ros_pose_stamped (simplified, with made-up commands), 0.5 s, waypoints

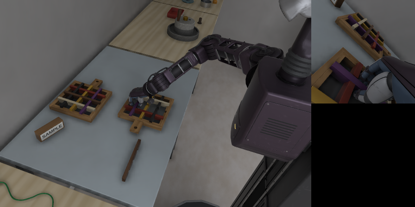R 507 -233 876, 2 -5 -100, 100 -7 2, 7, tips 13 28 104, 20 47 105, 7 48 105, -8 33 50, -17 31 48. Base. Camera 244 556 1653, 16 -73 -67, -95 -30 10
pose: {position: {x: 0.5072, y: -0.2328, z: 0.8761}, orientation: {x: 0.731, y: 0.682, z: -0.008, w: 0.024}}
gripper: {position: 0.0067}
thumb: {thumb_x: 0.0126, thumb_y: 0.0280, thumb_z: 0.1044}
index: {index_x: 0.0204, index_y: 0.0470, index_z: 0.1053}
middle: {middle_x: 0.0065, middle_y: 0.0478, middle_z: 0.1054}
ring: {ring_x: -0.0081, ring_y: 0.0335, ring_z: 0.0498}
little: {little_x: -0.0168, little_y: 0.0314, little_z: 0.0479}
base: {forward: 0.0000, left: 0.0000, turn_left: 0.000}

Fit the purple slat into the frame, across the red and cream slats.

pose: {position: {x: 0.5075, y: -0.2335, z: 0.8798}, orientation: {x: 0.731, y: 0.681, z: -0.009, w: 0.023}}
gripper: {position: 0.0279}
thumb: {thumb_x: 0.0125, thumb_y: 0.0182, thumb_z: 0.1038}
index: {index_x: 0.0206, index_y: 0.0596, index_z: 0.1053}
middle: {middle_x: 0.0066, middle_y: 0.0597, middle_z: 0.1048}
ring: {ring_x: -0.0081, ring_y: 0.0336, ring_z: 0.0522}
little: {little_x: -0.0172, little_y: 0.0320, little_z: 0.0479}
